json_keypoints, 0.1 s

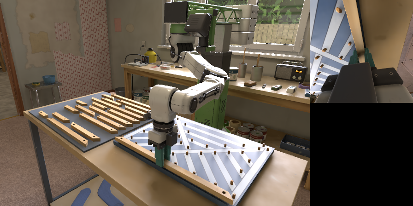R 862 316 39, 0 0 -100, 100 1 0, 21. Base. Camera 1324 698 468, -69 -63 -35, -67 74 0
{"arm": {"points": [862.2, 316.4, 159.3, 841.3, 316.4, 39.4, 882.6, 316.6, 39.3]}, "base": [0.0, 0.0, 0.000]}

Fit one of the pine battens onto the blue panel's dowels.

{"arm": {"points": [862.3, 316.4, 155.1, 852.0, 316.4, 35.1, 872.0, 316.6, 35.1]}}
